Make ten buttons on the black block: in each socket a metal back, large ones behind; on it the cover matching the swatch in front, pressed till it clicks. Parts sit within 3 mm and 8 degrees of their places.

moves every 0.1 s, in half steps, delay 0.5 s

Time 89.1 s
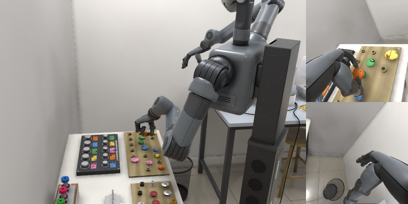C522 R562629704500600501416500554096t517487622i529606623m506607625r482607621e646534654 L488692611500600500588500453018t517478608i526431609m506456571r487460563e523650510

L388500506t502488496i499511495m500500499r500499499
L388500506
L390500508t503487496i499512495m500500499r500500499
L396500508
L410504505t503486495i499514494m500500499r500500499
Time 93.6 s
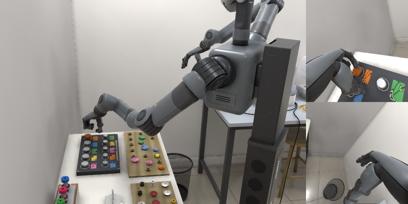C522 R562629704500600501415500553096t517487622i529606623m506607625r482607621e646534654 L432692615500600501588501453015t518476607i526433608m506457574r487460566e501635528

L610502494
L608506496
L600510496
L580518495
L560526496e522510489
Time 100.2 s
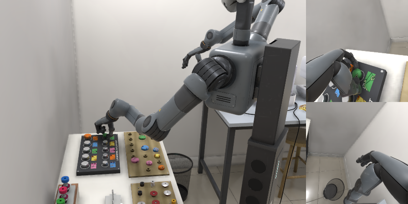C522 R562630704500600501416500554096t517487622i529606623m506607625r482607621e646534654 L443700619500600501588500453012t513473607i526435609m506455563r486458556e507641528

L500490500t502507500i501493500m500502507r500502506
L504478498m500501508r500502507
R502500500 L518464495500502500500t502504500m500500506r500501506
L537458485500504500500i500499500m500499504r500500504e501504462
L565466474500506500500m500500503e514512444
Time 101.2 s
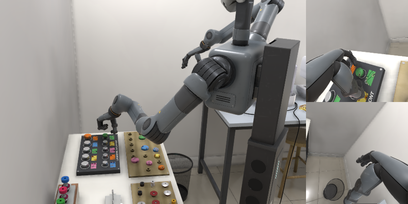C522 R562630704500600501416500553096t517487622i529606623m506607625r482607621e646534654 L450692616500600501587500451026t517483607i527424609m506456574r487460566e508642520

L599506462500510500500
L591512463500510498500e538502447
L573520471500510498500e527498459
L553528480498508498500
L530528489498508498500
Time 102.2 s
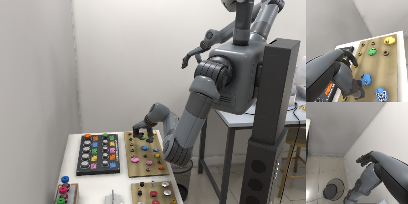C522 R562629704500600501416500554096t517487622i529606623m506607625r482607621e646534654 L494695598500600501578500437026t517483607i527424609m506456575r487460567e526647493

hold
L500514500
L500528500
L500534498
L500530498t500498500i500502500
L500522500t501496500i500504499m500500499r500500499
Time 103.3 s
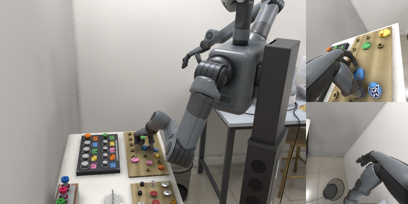C522 R562629704500600501416500554096t517487622i529606623m506607625r482607621e646534654 L495705598500600501577500436024t517482607i527425609m506456575r487460567e529648493

Lt500496499i499506499m500500498r500500498
Lt500499500i500501500m500500499r500500499
Lt500497500i500502500
L500494500m500500499
L500482500i500504499r500500499
L494462500t501496499i500504499m500500498r500500498
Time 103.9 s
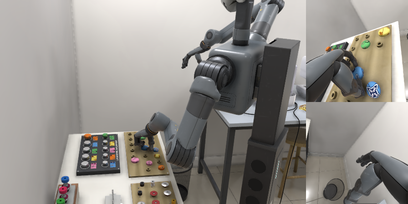C522 R562629704500600501416500554096t517487622i529606623m506607625r482607621e646534654 L495706598500600501577500436021t517480607i526428608m506456575r487460567e529648493

L482442501500498498500t501495499i500505499m500500498e476488497
L456438500i500505498m500500498r500499498
L422452501500498500500t500494498i499506498
L398472502500496500500t500493498i499507498m500500499
L388488502500496500500t501492497i500508497m500500499r500500499
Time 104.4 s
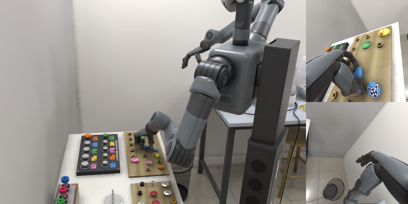C522 R562629704500600501416500554096t517487622i529606623m506607625r482607621e646534654 L495704598500600501577500436018t517478608i526430609m506456573r487460566e529648493

L386496502500496500500
L384498502500496502500t501491497i499509496m500500499r500500499
L384498502500496502500
L386500502500496500500t501490497i499511496m500500499r500500499e453476536
L388500502500494500500t502489497i499511495m500500499e453474538
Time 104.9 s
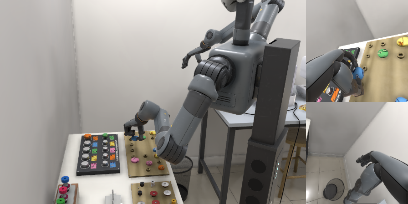C522 R562629704500600501416500554096t517487622i529606623m506607625r482607621e646534654 L479692598501600501578500437018t517478608i526430609m506456571r487459563e520644494

L390500502
L402502502500496502500t502488496i499512495m500500499r500500499
L418508501500496502500
L442512500500496502500t502486495i499513494m500500499
L468516501
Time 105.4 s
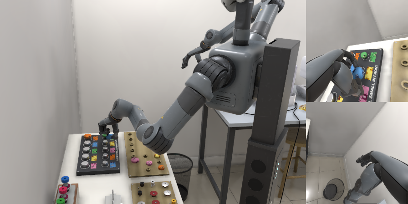C522 R562629704500600501416500554096t517487622i529606623m506607625r482607621e646534654 L449691599501600500580499440018t516477608i526431609m506456570r487459562e508639503

L486514499t503485495i499514493m500500499r500499499
hold
Lt503484495i499516493m500500499
hold
Lt503482494i499517492m500500499r500500499
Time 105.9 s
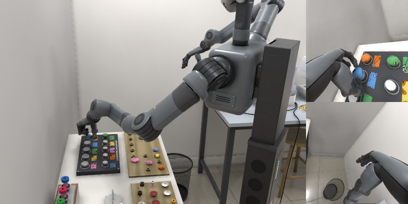C522 R562629704500600501416500554096t517487622i529606623m506607625r482607621e646534654 L424693600501600500582499443018t517477608i526431609m506456568r487459561e499633515

L502506500t503482493
L500514502t503481493i499517491
L500520502i499518491
L500520500t503480492
L500518498t503479492i498519490
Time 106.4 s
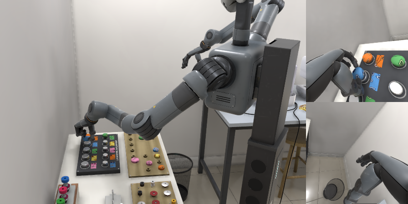C522 R562629704500600501416500554096t517487622i529606623m506607625r482607621e646534654 L422695600500600500583500444018t517478608i526431609m506456567r487458560e499633516

L500516498
L500518500t503478491i498520489
L502526500500498500500
L502534500t504477491i498521489
L500542498
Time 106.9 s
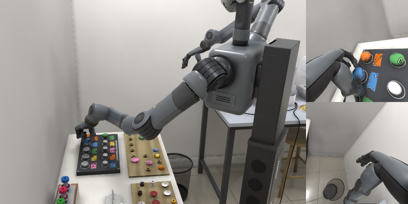C522 R562629704500600501416500554096t517487622i529606623m506607625r482607621e646534654 L423698600500600500582500443018t517478608i526431609m506456567r487458559e499634518

L500544498t504476491
hold
Lt504474491i498522488m500499499
hold
hold
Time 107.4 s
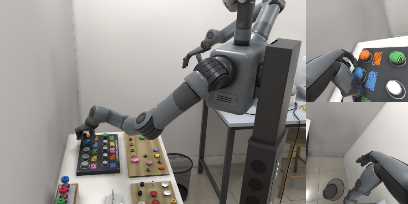C522 R563629703500600501415499553096t517487622i529606623m506607625r482607621e646534654 L422700600499600501583501444018t516478607i526431609m506456567r487458559e500635519

L500522496t502486497i499513496
L500504496t501500500i500500501m500501501
L500502498t500502500i500499500
Lt500502500i500498500
R500498498 L502500496t500502500i500498500
Lt500502500
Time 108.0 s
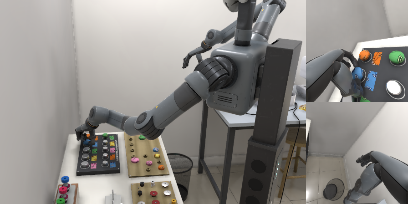C522 R563629703499600501415499553096t517487622i529606623m506607625r482607621e646534654 L422700600499600502583502444019t515478606i526431608m506455566r487458559e500635520

Lt501500500i500498500r500500501
L498500500
L500490500m500500503r500501502
L504478500t501498501i500501501m500500508r500502507
L520464497t502496500i500504499m500500507r500501506
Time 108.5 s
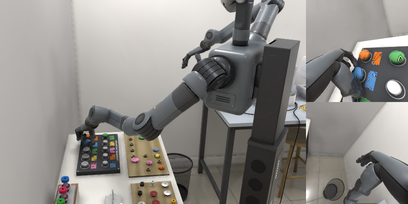C522 R562629704500600501416500554096t517487622i529606623m506607625r482607621e646534654 L423700600500600500583500444021t515480607i526429608m506456567r487458559e500635518

L538458491t501499500i500501500m500500505r500500505e506498456
R502500500 L567466486500498500500t501495499i500505499m500500501r500500501
L591482479t500501500i500499501m500500501r500500501
L601494476500496500500
L603500476
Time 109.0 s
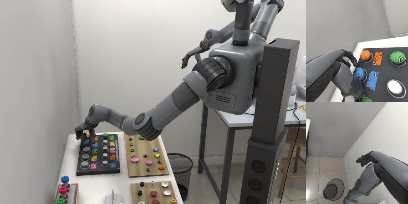C522 R562629704500600501416500554096t517487622i529606623m506607625r482607621e646534654 L423697600500600500583500444021t517479607i526428609m506456572r487460564e500635515

L605502476500496498500
L605502476e548514450
L605502476500498498500e548510454
L605502476498498500500e550510458
L605502476498496500500e553512462
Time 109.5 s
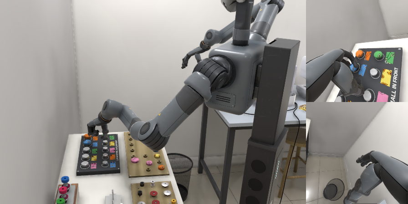C522 R562629704500600501415500553096t517487622i529606623m506607625r482607621e646534654 L441691595500600501584501446018t517478607i526430609m506456575r487460567e507638503

L605502476e555510464
L605502476500498498500e555506464
L603502476500498498500e555504466
L599506476500496498500e555502470
L593510479
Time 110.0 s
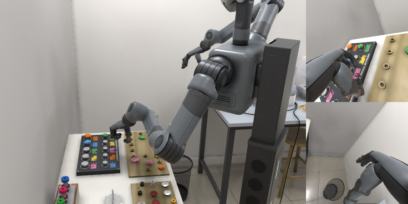C522 R562629704500600501416500553096t517487622i529606623m506607625r482607621e646534654 L472691588499600501586501448019t517479607i526429609m506456575r487460567e523643487

L577518483500496500500
L556528488
R500500500 L530528493
L512522496
L502512498
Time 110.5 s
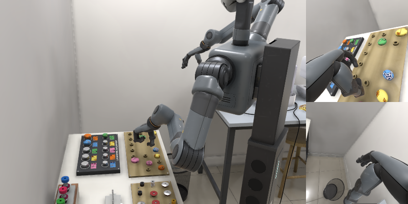C522 R562629704500600501416500554096t517487622i529606623m506607625r482607621e646534654 L500692581500600501587500451019t517479607i526429609m506456575r487460567e538644478

L500504500
L500502500498498500500
hold
L500500500500500500500
hold
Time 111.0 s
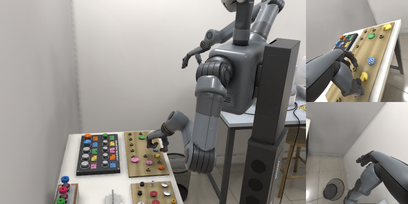C522 R562629704500600501416500554096t517487622i529606623m506607625r482607621e646534654 L510697579500600501588501453019t517479607i526429609m506456575r487460567e544644477

hold
L498514500
L498528502500500498500
L498534502
L498530500t500498500i500502500e496502502
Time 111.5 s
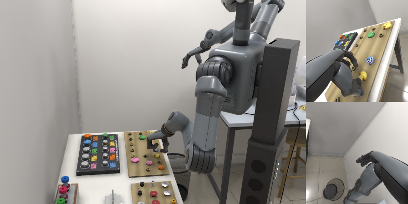C522 R562629704500600501416500554096t517487622i529606623m506607625r482607621e646534654 L510698579500600500588500453019t517479607i526429609m506456575r487460567e544644477

L500522500t500496500i500504499m500500499r500500499e496500500
L500512500t500499500i500502500m500499500r500501500
L500504500t500496499i499505498m500500499r500500499
Lt500500501i500499500m500500501r500500501
Lt500500501i500502501
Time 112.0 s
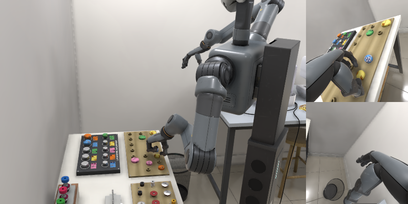C522 R562629704500600501416500554096t517487622i529606623m506607625r482607621e646534654 L510703579501600501588499453019t517479607i526429609m506456575r487460567e545645478

Lt500497500i500503501
Lt500496500
Lt500498500i500501500
Lt501492497i500507496m500500498r500500498
Lt502484493i499515492m500500497r500500497
Lt503478490i498521488r500500497
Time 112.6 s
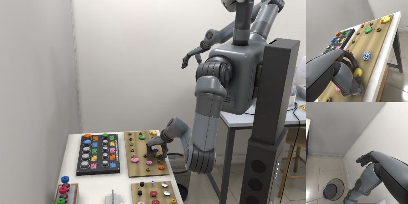C522 R562629704500600501416500554096t517487622i529606623m506607625r482607621e646534654 L510706579501600501588499453014t517475608i526433608m506456575r487460567e544645478

L500490500t504480491i499519489m500500497r500500497
L498476500t505484493i499516492m500500497r500500497
L490454504t504488495i499512494m500500497r500500497
L478438509t504490496i499510495m500500497r500500497
L447442520m500500497r500500497e461502519
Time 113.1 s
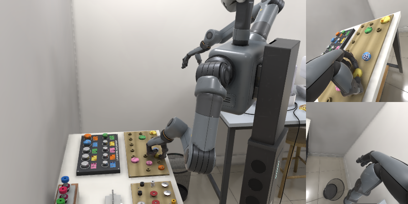C522 R562629704500600501416500554096t517487622i529606623m506607625r482607621e646534654 L510706579501600501588499453011t516473608i526435609m506456574r487460566e544645478

L417458529m500500497e445506532
L401478536m500500497r500499497e438508542
L397494538e440506548
L395498538t503488495i499511494m500500497e442502548
L397498538t504486494i499514493m500499498r500499499e442498550
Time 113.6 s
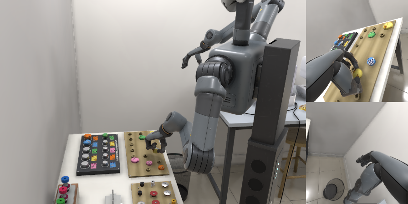C522 R562629704500600501416500554096t517487622i529606623m506607625r482607621e646534654 L506695580501600501588499453011t516473608i526435609m506456569r487460560e540645479

L397498538t504484493i499516492r500498499e444494552
L395498536t504481491i498517490e446490552
L399500536t505479490i499519489e450488554
L403502535t505477489i498521487e454486554
L417506529e462486547
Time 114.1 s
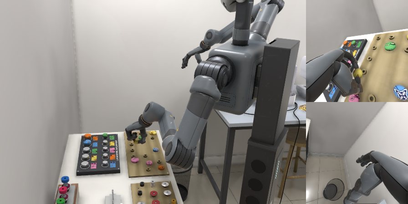C522 R562629704500600501416500554096t517487622i529606623m506607625r482607621e646534654 L479691590501600500588499453011t516473608i526435609m506456564r487459557e524646492

L435510522e473490539
L459514515e485494525
L480514507
L494510502500500502500t506479489i498519488
Lt506483492i499516491m500500499r500500499
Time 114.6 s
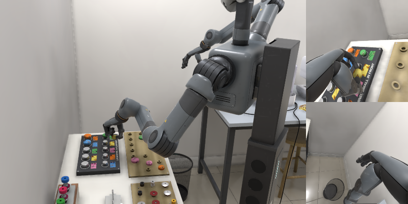C522 R562629704500600501416500554096t517487622i529606623m506607625r482607621e646534654 L452692600502600500588499453011t515473608i526435609m506455563r486457556e510642507

Lt505488494i499512494m500499498
Lt505489495i499510495m500500499
L500502500t505487494i499512494
L500510500t504485494i499514493m500500501r500500501
L502518500m500500501
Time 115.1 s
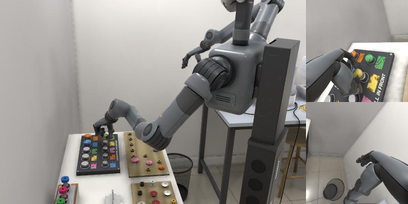C522 R562629704500600501416500554096t517487622i529606623m506607625r482607621e646534654 L444695603501600500588499453011t515473608i526435609m506455563r486457556e508641511

L502520500t503485493
L500520500
L500518500
L500518500
L502520500
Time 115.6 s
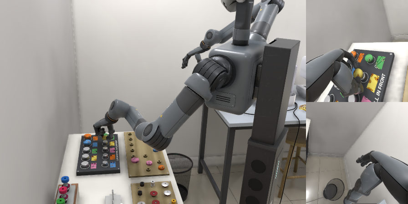C522 R562629704500600501416500554096t517487622i529606623m506607625r482607621e646534654 L444696603501600500588500453012t517474608i526435609m506455563r486457556e509642511

L502528498t504482492i498517491
L500536498t505479491i498520489
L500544498t504476489i498522487
Lt505474488i498524485
Lt506471486i498526483
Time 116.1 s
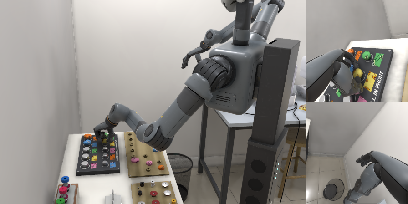C522 R562629704500600501416500553096t517487622i529606623m506607625r482607621e646534654 L444700603500600500588500453012t517473608i526435609m506455563r486457556e509643512

Lt508470485i498527482
hold
L498538494t507477490i498521488
L498522496t502492498i499508497
L498506496t500501500i500500501
